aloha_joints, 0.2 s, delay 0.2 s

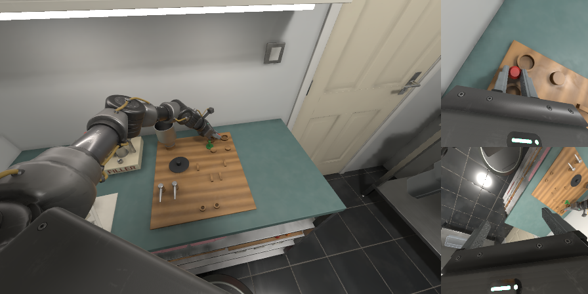R joints 151 41 -79 138 -69 59 -138, 266 -183 488, 11 16 -98, 20 96 18, 110. L joints 78 32 -112 52 -21 18 -99, 751 291 27, 47 -43 -77, -67 -74 0, 25. Torso joints 806. Base. Head 21 46. Camera 125 29 643, 64 25 -72, 36 -93 0
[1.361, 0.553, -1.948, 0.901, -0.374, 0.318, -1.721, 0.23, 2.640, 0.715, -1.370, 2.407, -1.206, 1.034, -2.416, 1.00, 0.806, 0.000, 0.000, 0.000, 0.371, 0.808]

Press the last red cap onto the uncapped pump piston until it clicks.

[1.377, 0.560, -1.947, 0.922, -0.386, 0.311, -1.716, 0.14, 2.640, 0.715, -1.370, 2.408, -1.205, 1.034, -2.415, 1.00, 0.806, 0.000, 0.000, -0.001, 0.369, 0.807]
